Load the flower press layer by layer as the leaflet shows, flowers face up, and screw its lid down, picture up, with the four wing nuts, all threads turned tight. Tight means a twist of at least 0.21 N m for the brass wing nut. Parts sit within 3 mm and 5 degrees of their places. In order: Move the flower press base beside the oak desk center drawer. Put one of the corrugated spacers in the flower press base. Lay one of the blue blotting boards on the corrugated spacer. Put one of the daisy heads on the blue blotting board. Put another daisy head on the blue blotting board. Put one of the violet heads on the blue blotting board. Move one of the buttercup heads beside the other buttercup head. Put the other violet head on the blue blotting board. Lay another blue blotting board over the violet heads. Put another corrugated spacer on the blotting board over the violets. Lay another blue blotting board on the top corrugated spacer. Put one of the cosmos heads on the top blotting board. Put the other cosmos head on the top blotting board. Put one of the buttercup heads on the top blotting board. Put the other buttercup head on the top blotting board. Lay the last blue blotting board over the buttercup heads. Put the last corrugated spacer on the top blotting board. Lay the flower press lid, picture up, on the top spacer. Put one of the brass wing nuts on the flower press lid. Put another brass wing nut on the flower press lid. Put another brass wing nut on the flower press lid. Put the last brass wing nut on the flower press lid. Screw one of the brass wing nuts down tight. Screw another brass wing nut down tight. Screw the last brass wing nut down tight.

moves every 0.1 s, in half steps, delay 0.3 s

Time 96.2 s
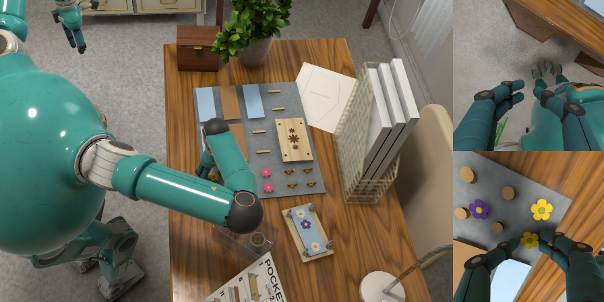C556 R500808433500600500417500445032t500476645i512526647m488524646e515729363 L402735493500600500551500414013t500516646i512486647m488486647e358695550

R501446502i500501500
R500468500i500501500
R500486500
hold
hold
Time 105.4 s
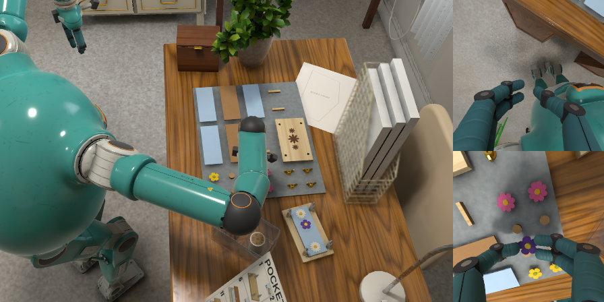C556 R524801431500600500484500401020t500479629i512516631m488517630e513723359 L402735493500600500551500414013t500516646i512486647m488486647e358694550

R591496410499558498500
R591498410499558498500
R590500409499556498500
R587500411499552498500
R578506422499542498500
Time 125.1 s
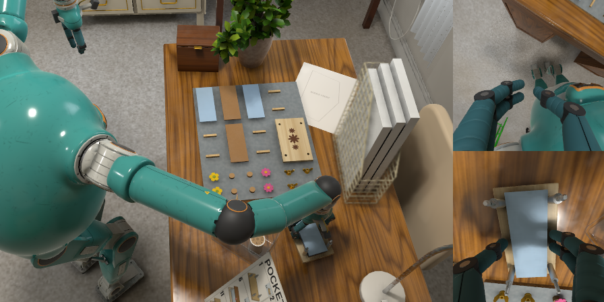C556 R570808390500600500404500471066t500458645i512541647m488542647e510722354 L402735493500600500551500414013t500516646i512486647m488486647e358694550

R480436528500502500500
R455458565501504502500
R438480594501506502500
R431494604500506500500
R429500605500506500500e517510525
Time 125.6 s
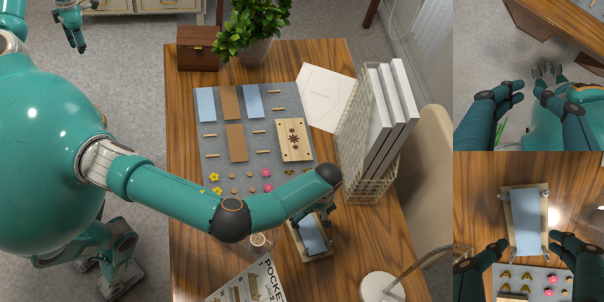C556 R568796392501600500404501471067t500458645i512541647m488542647e508717352 L402735493500600500551500414013t500516646i512486647m488486647e358694550

R431502604500508500500e522516531
R429500605501508502500
R430504602499508503500
R429502605501508502500
R429502605500508500500
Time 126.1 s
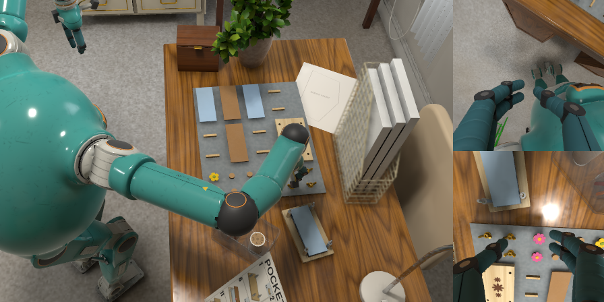C556 R548794422501600500403501478067t500458645i512541647m488542647e511718357 L402735493500600500551500414013t500516646i512486647m488486647e358694550

R431502604500508500500
R430506602501506502500
R435514593501506502500
R447524578500506500500
R463530555
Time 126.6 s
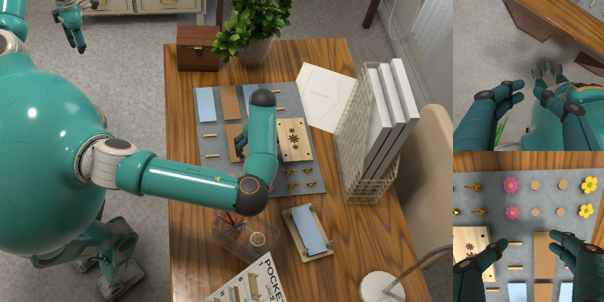C556 R528794450501600499401500485067t500458645i512541647m488542647e519729373 L402735493500600500551500414013t500516646i512486647m488486647e358694550

R478530532
R490522514
R496510505e501498504
hold
hold
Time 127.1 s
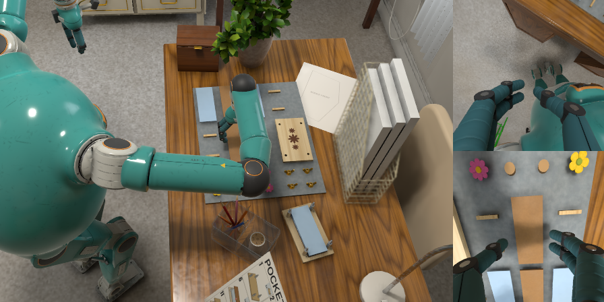C556 R518800465500600499401500488067t500458645i512541647m488542647e521738390 L402735493500600500551500414013t500516646i512486647m488486647e358694550

hold
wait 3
R502514499
R502526499
R502534499
R502532499
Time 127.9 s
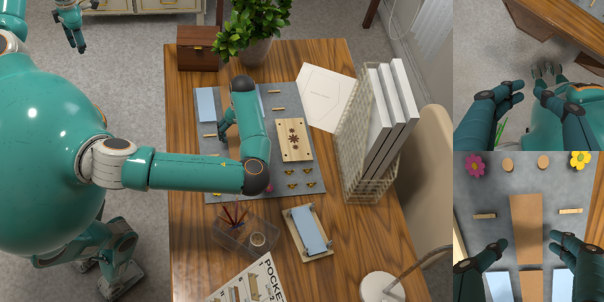C556 R517801465500600500401500488067t500458645i512541647m488542647e522738391 L402735493500600500551500414013t500516646i512486647m488486647e358695550

R500524500
R499516498
hold
R500502500
hold
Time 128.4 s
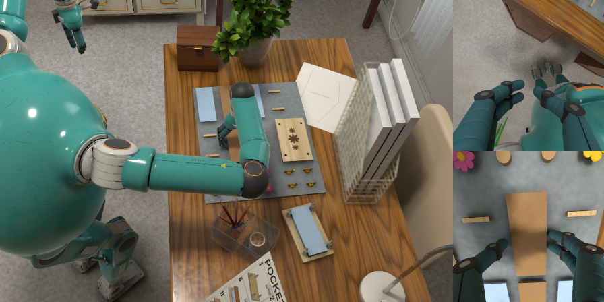C556 R518808465500600500401500488067t500458645i512541647m488542647e521742391 L402735493500600500551500414013t500516646i512486647m488486647e358695550

hold
hold
R500502500500500500500
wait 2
Rt500505500i500495500m500495500
hold
Rt500505500i500495500
Rt500505500i500495500m500495500
Ri500495500m500495500
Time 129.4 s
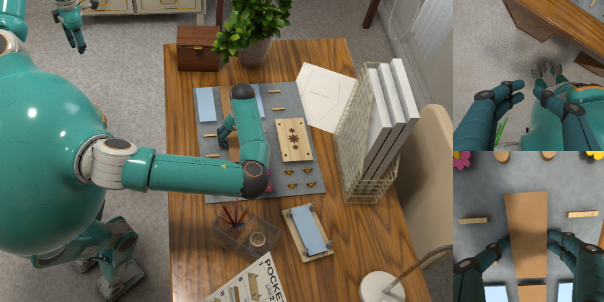C556 R518809465500600500401500488065t500459645i512541647m488541647e521742391 L402735493500600500551500414013t500516646i512486647m488486647e358695550

Rm500495500
Rt500499500i500500499m500495500
Rm500495500
hold
hold
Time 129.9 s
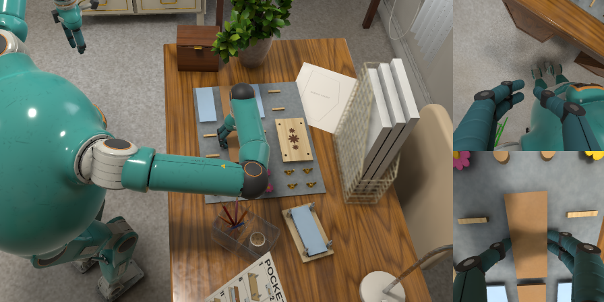C556 R517809465500600500401500488056t500464645i512537647m488539647e521742391 L402735493500600500551500414013t500516646i512486647m488486647e358695550

Rt500506499i500496500m500495499
Rt500520495i500485498m500485497
Rt500531490i500476495m500476494
Ri500476495m500476495
R500500500t500526492i500477495m500478495
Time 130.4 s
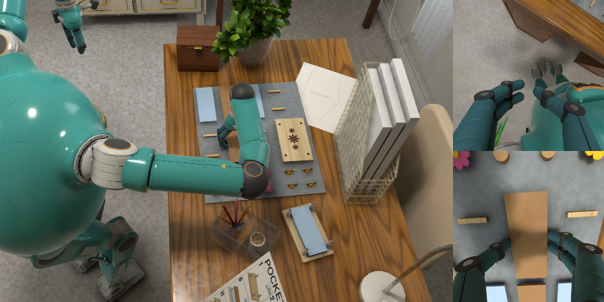C556 R517809465500600500401500487057t500463645i512537646m488538647e521742391 L402735493500600500551500414013t500516646i512486647m488486647e358695550

Rt500522494i500481497m500481497
Rt500520495i500483497m500483497
Rt500518496i500484498m500484498
Rt500516497i500485498m500485498
Rt500516497i500486498m500486498
R500494500t500516497i500487498m500487498
R500484500t500515497m500488498
R502466499i500488498
R504446495t500514497m500489499
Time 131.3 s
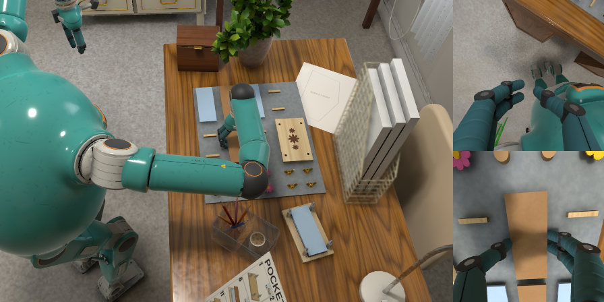C556 R518809465500600500401500488052t500466645i512535646m488536646e521742391 L402735493500600500551500414013t500516646i512486647m488486647e358695550

R517438476500498500500i500489498
R538446442500496500500
R556464415500494500500
R567482400500494500500t500513497m500490498
R569494396500494500500
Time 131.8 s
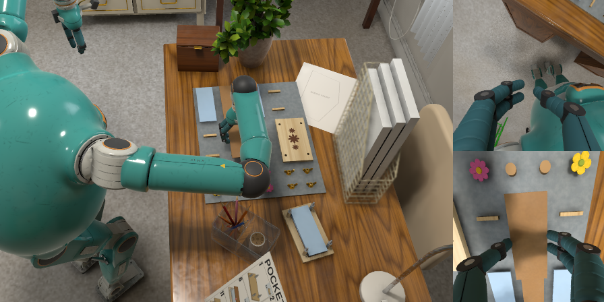C556 R519799463500600500401500487053t500466645i512536646m488536647e521737388 L402735493500600500551500414013t500516646i512486647m488486647e358695550

R569498396498492501500
R570498398498492501500
R569498396499492498500
R569498396499492498500
R569498396499492498500
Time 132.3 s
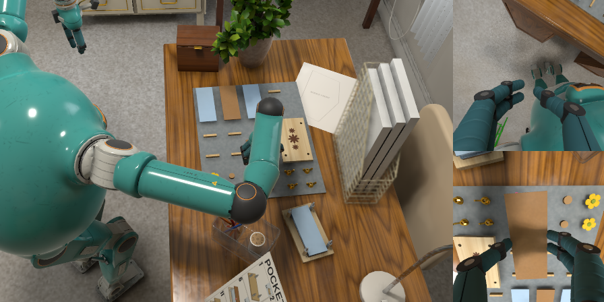C556 R536794437500600500402500481053t500466645i512535646m488536647e516726366 L402735493500600500551500414013t500516646i512486647m488486647e358695550

R569498396500492500500
R568498397500492500500
R562500406499494498500
R552502418499496498500
R540506438
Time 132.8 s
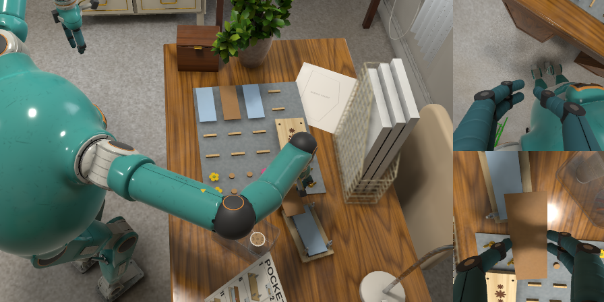C556 R555794410500600500403500474053t500466645i512535646m488536646e509717354 L402735493500600500551500414013t500516646i512486647m488486647e358695550

R528508459499498498500
R514508478
hold
R502500499
hold
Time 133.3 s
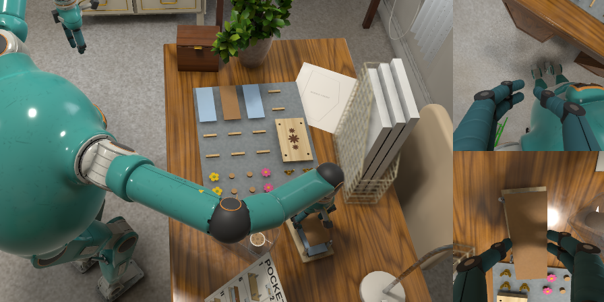C556 R568795391500600500404500471053t500466645i512535646m488536646e507716352 L402735493500600500551500414013t500516646i512486647m488486647e358695550

hold
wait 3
R501512502501500502500
R502524503
R503538501
R502546499
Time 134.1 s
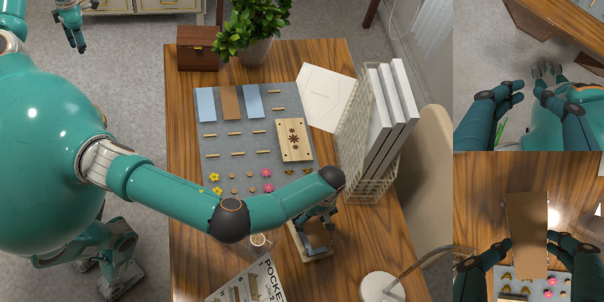C556 R569795389501600499404501470053t500466645i512535646m488536646e507716352 L402735493500600500551500414013t500516646i512486647m488486647e358695550

R500542500
R500532500
R500520500
R500512500
hold
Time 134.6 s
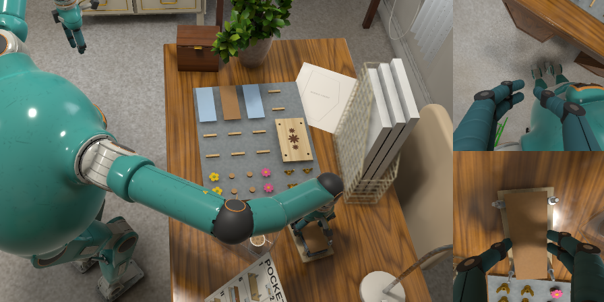C556 R569804390500600500404500470053t500466645i512535646m488536646e509721353 L402735493500600500551500414013t500516646i512486647m488486647e358695550

hold
hold
hold
hold
hold
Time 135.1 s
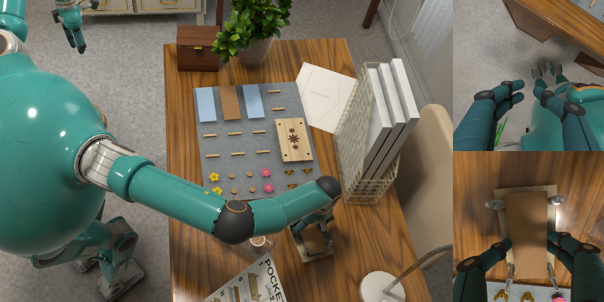C556 R569807390500600500404500470053t500466645i512535646m488536646e510722354 L402735493500600500551500414013t500516646i512486647m488486647e358695550

hold
Rt500507499i500494499m500495500
Rt500501500i500499500m500499500
Rt500499500i500501500m500501500
Rt500497500i500503500m500503500
Rt500497500i500504500m500504500
Rt500494500i500505500m500505500
Ri500503500m500503500
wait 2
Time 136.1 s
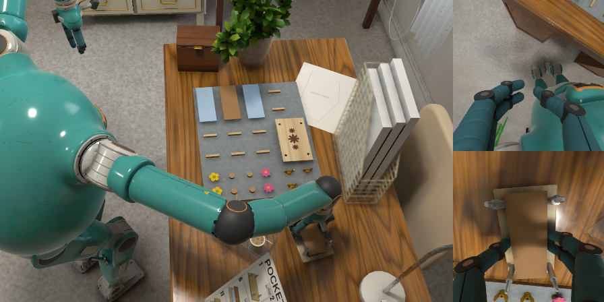C556 R569808390500600500404500470059t500462645i512538646m488539647e510722354 L402735493500600500551500414013t500516646i512486647m488486647e358695550

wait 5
R501492502
R501478502
R499458506501500502500
R495436511
R487438541504504502500
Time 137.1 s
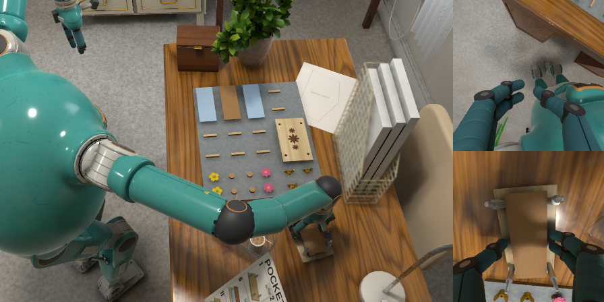C556 R569807390500600500404500470066t500458645i512541646m488541647e510722354 L402735493500600500551500414013t500516646i512486647m488486647e358695550

R476462585507506503500e507496514
R467486615511508505500
R464496624513508505500
R463502623513510505500
R464502624513510505500
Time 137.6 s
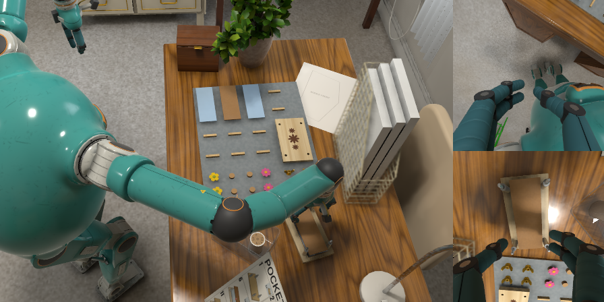C556 R568795396499600502404500472066t500458645i512541646m488541647e509718354 L402735493500600500551500414013t500516646i512486647m488486647e358694550

R464502624515510504500
R464502624516512506500
R463502623516512506500
R464502624518512505500e519526555
R463502623517512503500e516522559
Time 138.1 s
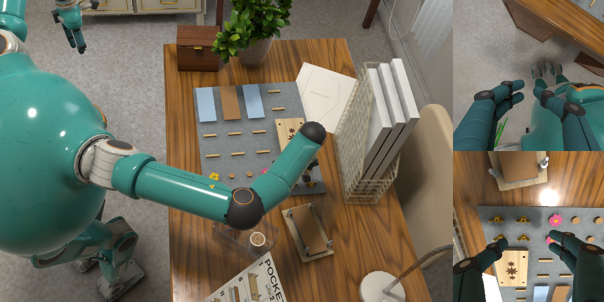C556 R557794433495599515402498481066t500458645i512541646m488541647e515726364 L402735493500600500551500414013t500516646i512486647m488486647e358694550

R465502622517512503500
R463502623517510503500
R463502623517510503500
R463502623516510501500
R463504623513510501500
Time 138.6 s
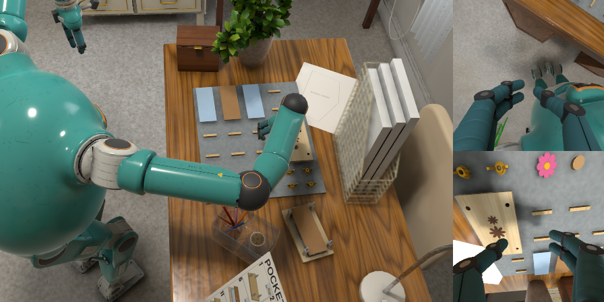C556 R546794467493595530400496492066t500458645i512541646m488541647e520734380 L402735493500600500551500414013t500516646i512486647m488486647e358694550

R466510613511508502500
R471520598510506500500
R480528570507506500500
R488528540504504499500
R495520518504502499500
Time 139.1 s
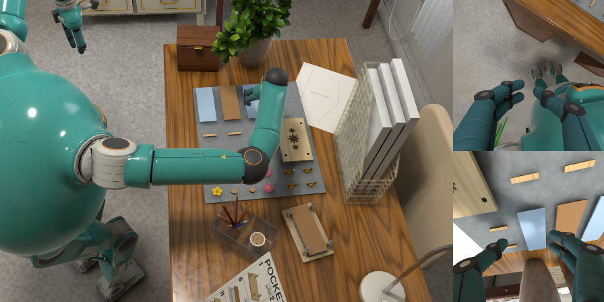C556 R536795500494590542400494500066t500458645i512541646m488541647e521741402 L402735493500600500551500414013t500516646i512486647m488486647e358694550

hold
R500504500
hold
hold
hold
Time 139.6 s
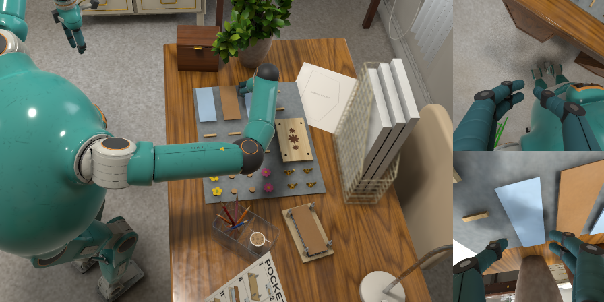C556 R533800510495589546400493503066t500458645i512541646m488541647e519746410 L402735493500600500551500414013t500516646i512486647m488486647e358694550

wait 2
R497512502
R493524505
R494530502
R497528499500498500500
R500522500
R500514500
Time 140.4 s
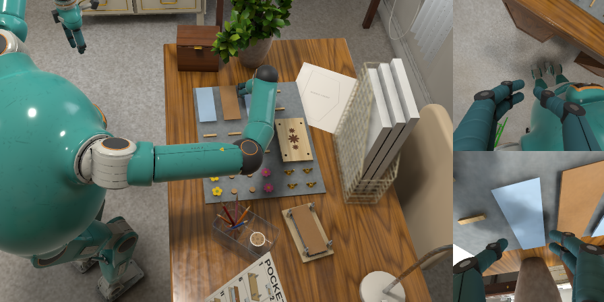C556 R533802511495588546400493503066t500458645i512541646m488541647e519747410 L402735493500600500551500414013t500516646i512486647m488486647e358694550

R500506500
hold
hold
R500500500
hold
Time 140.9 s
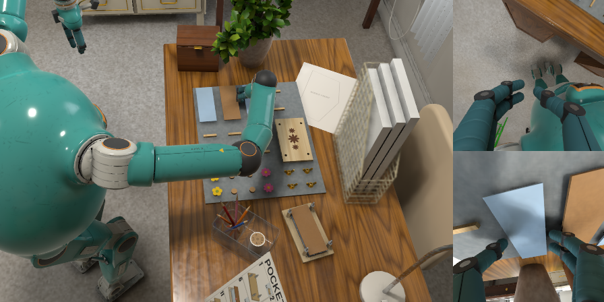C556 R532808511495588546400493502066t500458645i512541646m488541647e518749411 L402735493500600500551500414013t500516646i512486647m488486647e358694550

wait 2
Rt500509500i500492500m500492500
Rt500502500i500498500m500498500
Rt500506500i500496500m500496500
Rt500505500i500495500m500495500
hold
Rt500500499i500500501m500495500
Rt500502500i500498500m500499500
Rt500506499i500495499m500498499
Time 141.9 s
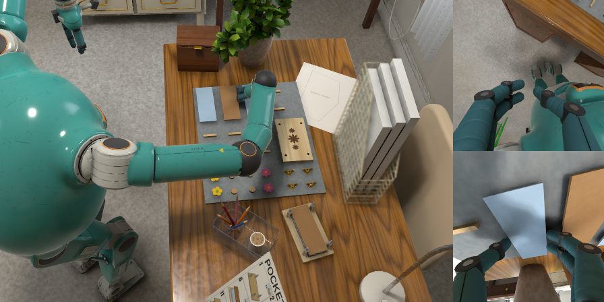C556 R532808511495588546400493502055t500464646i512536646m488536647e518749411 L402735493500600500551500414013t500516646i512486647m488486647e358694550

Rt500508499i500494499m500497499
Ri500493499m500496499
Rt500507499i500492499
hold
Ri500491499
Rm500499500
hold
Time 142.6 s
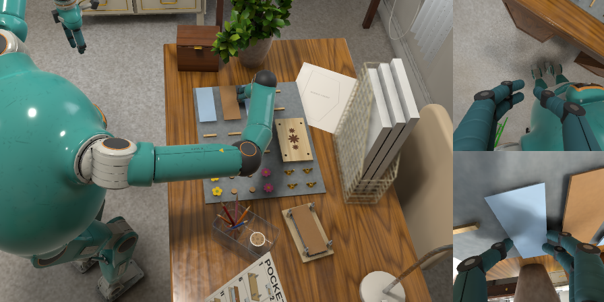C556 R532808511495588546400493502048t500467645i512536647m488529646e518749411 L402735493500600500551500414013t500516646i512486647m488486647e358694550

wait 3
R500494500
R500482500
R501462497500496500500
R505442489500484500500t500498501i500499500m500502501
R513436462500466500500
R517454444500458500500m500502501
R513482462499474503500
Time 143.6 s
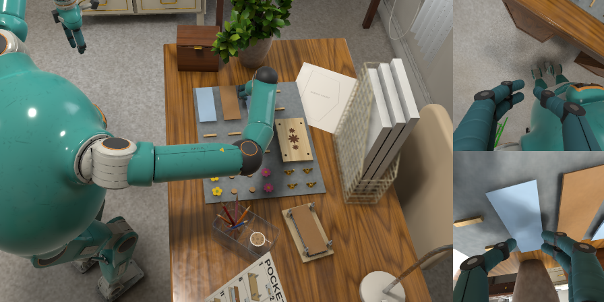C556 R532804511494588546400493501039t500472644i512529646m488528646e519748410 L402735493500600500551500414013t500516646i512486647m488486647e358694550

R503498491
R498500501500500500500
hold
hold
R499504503500502500500t500494500i500506501m500506500
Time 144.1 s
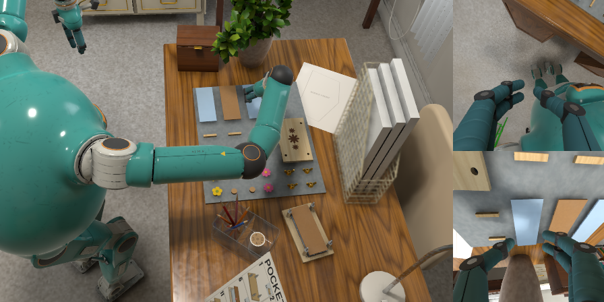C556 R535794502483588544403493478044t500469646i512530646m488530647e520744406 L402735493500600500551500414013t500516646i512486647m488486647e358694550

R498508508500504500500t500489500i500512501m500511500
R497510509500506500500t500490500i500510500
R496512512500508500500
R496514512500510500500
R496514512500510500500
